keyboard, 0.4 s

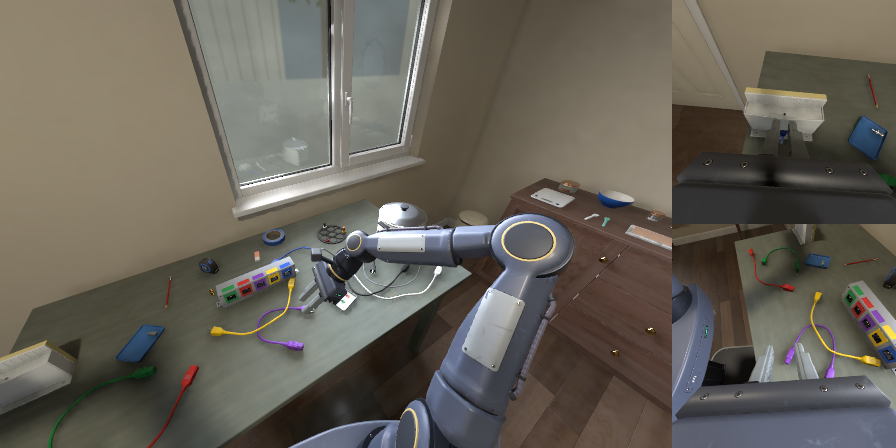R -82 535 359, -66 71 -23, -33 0 94, 30. L -839 591 169, -41 65 65, 85 0 53, 11. Base. Camera 772, 0 60 80, 100 0 0

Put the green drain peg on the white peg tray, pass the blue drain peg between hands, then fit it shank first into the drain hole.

L> a2 w5 x11
